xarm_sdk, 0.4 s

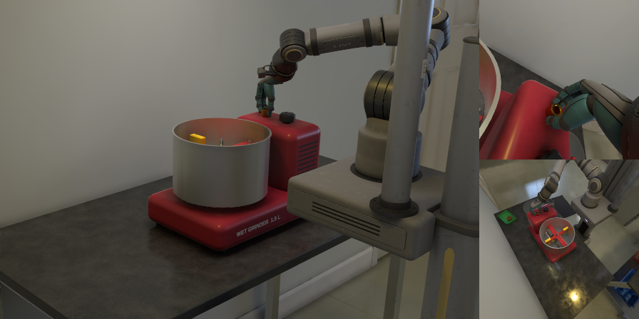R 494 -102 251, 0 0 -100, 92 -40 0, 22, tips 13 22 105, 20 57 105, 5 56 105. Base. Camera -679 1227 731, 65 -69 -33, -72 -70 4
arm.set_servo_cartesian([493.8, -101.5, 251.3, 179.9, 0.0, 66.7])
arm.set_gripper_position(234)
arm.move_thumb(12.6, 21.8, 104.7)
arm.move_index(19.9, 56.9, 105.1)
arm.move_middle(5.0, 56.2, 105.5)
base.move(0.0, 0.0, 0.0)

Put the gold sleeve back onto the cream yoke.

arm.set_servo_cartesian([493.8, -101.6, 251.3, 179.9, 0.0, 66.7])
arm.set_gripper_position(38)
arm.move_thumb(12.6, 29.2, 103.1)
arm.move_index(19.9, 54.5, 105.2)
arm.move_middle(5.0, 52.1, 104.0)
base.move(0.0, 0.1, 0.0)
